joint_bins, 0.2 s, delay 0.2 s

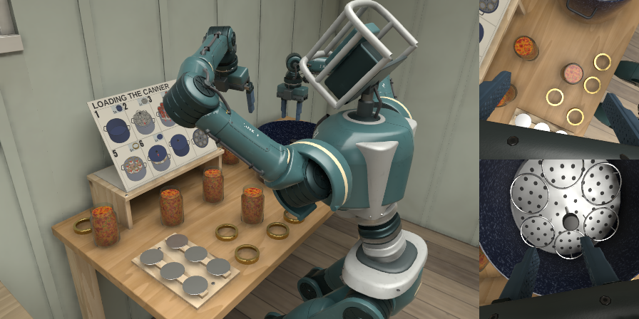R joints 126 61 -116 101 -72 94 -60, 438 -331 250, -1 0 -100, -99 -11 1, 50. L joints -38 142 75 101 136 -78 -15, 390 78 413, 12 -36 -93, -97 -24 -4, 110. Torso joints 308. Base. Camera -295 880 765, 56 -69 -45, -77 -64 1

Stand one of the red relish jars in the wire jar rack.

128 128 128 128 128 128 128 116 146 114 109 130 128 130 126 255 128 128 128 128
